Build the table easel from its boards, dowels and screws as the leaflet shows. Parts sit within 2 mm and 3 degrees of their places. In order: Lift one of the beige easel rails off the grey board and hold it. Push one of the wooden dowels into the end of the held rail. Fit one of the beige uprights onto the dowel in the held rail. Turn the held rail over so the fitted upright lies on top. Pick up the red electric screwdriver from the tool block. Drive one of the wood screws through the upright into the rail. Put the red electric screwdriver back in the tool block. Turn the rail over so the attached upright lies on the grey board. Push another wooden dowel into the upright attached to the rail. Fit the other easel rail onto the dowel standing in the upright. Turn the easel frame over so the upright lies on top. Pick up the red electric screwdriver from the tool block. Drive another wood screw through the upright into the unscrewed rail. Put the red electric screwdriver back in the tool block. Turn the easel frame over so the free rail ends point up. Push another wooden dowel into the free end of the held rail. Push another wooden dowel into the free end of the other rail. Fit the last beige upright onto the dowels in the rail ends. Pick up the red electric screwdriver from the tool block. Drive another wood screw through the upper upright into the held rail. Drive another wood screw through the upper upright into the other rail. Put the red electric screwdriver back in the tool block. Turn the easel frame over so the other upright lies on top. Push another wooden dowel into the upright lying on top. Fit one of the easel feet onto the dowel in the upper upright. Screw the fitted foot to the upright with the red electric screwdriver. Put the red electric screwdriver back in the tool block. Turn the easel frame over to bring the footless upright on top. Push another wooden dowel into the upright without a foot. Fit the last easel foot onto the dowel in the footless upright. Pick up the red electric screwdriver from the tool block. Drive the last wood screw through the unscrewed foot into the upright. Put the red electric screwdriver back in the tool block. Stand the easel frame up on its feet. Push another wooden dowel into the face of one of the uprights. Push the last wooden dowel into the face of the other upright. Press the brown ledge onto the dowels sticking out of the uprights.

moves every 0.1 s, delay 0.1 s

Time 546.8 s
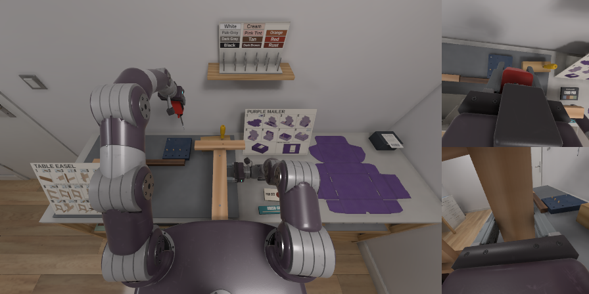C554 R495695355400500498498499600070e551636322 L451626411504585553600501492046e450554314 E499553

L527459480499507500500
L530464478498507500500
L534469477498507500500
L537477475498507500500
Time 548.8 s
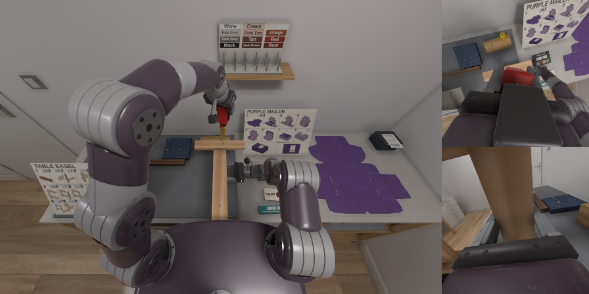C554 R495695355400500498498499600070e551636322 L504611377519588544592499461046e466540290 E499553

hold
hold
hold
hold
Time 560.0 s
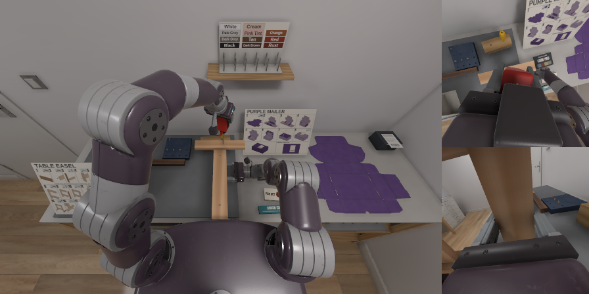C554 R495695356400500499499499600070e551636323 L504622377520586547593499462046e466541293 E499553

hold
hold
hold
L500511498
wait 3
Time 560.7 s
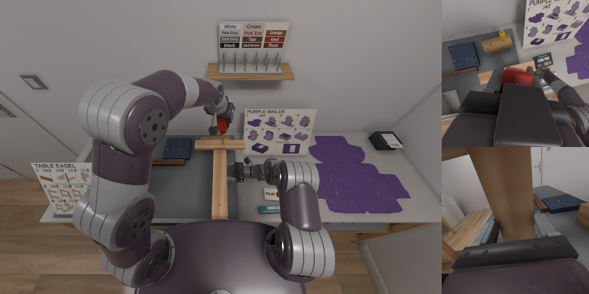C554 R495695356400500499499499600070e551636323 L503622377520586547593499463046e467541293 E499553

hold
hold
hold
hold
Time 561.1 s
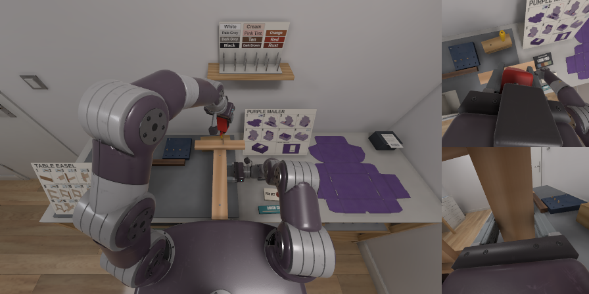C554 R495695356400500499499499600070e551636323 L504622377520586547593499463046e467541293 E499553

hold
hold
hold
hold
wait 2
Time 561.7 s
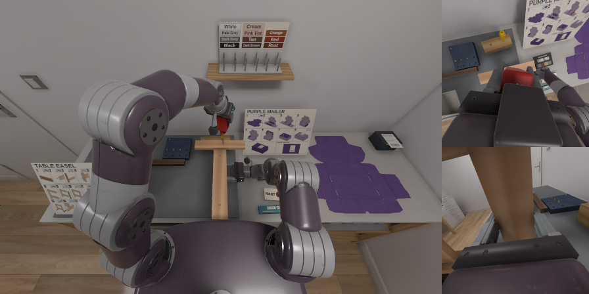C554 R495695356400500499499499600070e551636323 L504622377520586547593499463046e467541293 E499553

L500505498
L500498499
L499484502
L496471506
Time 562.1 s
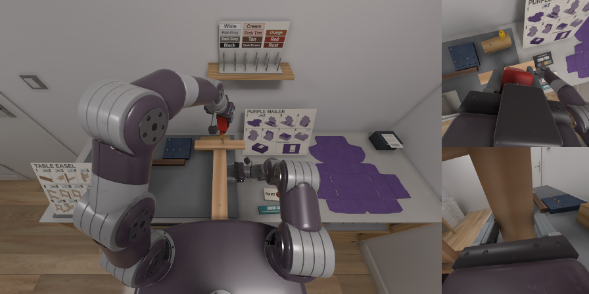C554 R495695355400500499499499600070e551636322 L503620377520587545592499461046e466541292 E499553

L489475521501498500500
L482491536501496500500
L478504543501495500500
L479511542501495500500
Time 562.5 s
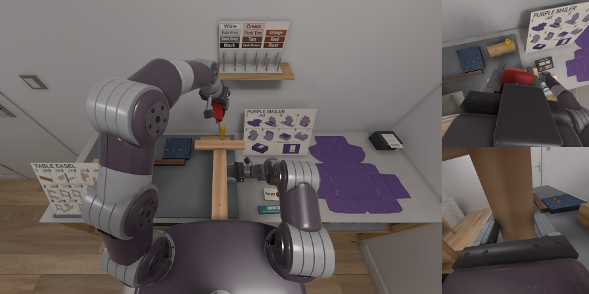C554 R495695355400500499499499600070e551636322 L497615391518587546594499465046e465545300 E499553

L480520538501495500500
L482528533501496500500
L485535528501496500500
L488539524502495500500
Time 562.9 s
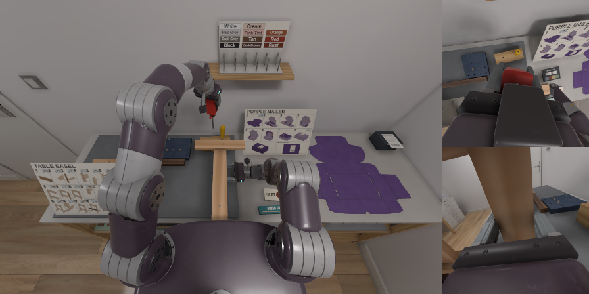C554 R495695355400500499499499600070e551636322 L489627407515587547596499471046e465556314 E499553

L489542521501495500500
L489542520501496500500
L489541519501496500500
L489542519501495500500
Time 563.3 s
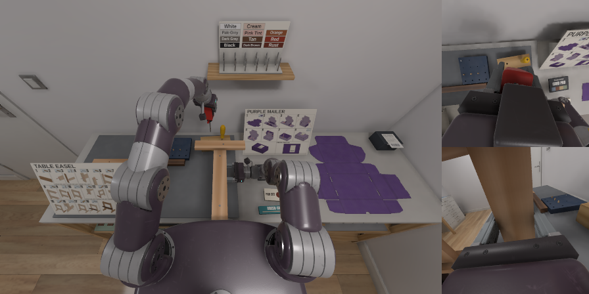C554 R495695355400500499499499600070e551636322 L484647416512587548597499478046e464570324 E499553

L490542519501496500500
L492538516501497500500
L495530508
L498519501501499500500
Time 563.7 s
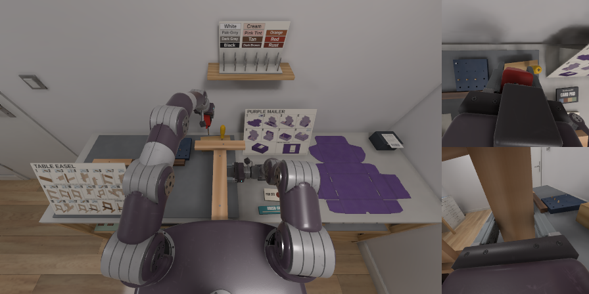C554 R495695355400500499499499600070e551636321 L481663423509587549598499482046e464582331 E499553

L500509499
L500503498
hold
hold
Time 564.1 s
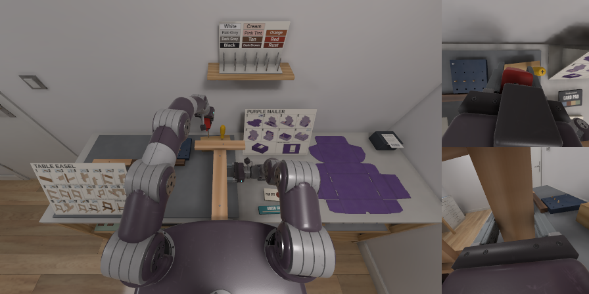C554 R495695355400500499499499600070e551636322 L481667424509586549599499483046e464587332 E499553

L500498499
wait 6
L500501498
L500505497
L500508497501500501500
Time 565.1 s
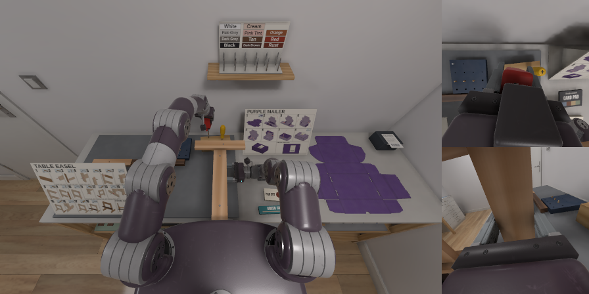C554 R495695355400500499499499600070e551636322 L481668423509586549599499483046e464587333 E499553

L500508497
L500508498
L500508498
L499511498
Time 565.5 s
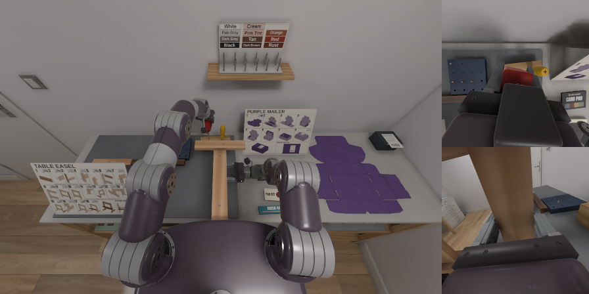C554 R495695355400500499499499600070e551636322 L481672423508586550599500483046e465590333 E499553

L499516498
L500522499
L500531498
L499539498
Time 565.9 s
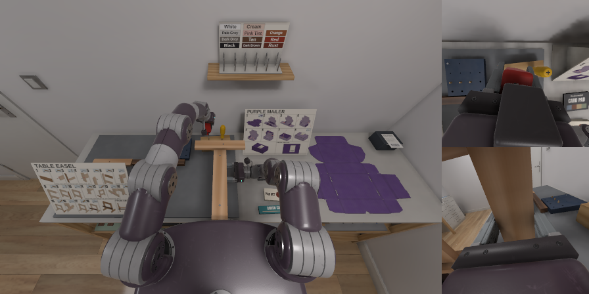C554 R495696356400500499499499600070e551637323 L481676424508586550599501483046e465596336 E499553

L500524503
L500507500
L500501498
L500498498
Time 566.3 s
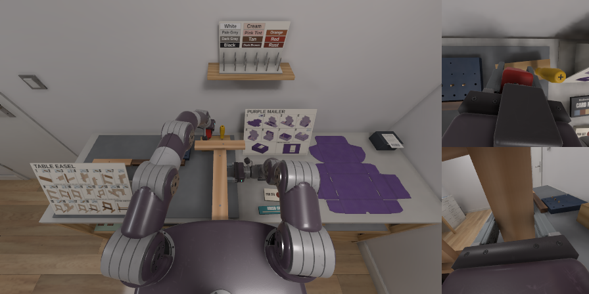C554 R495695355400500498498499600070e551636322 L481688423508586550599501483046e465601335 E499553

hold
hold
L500499498500500500526
hold
hold
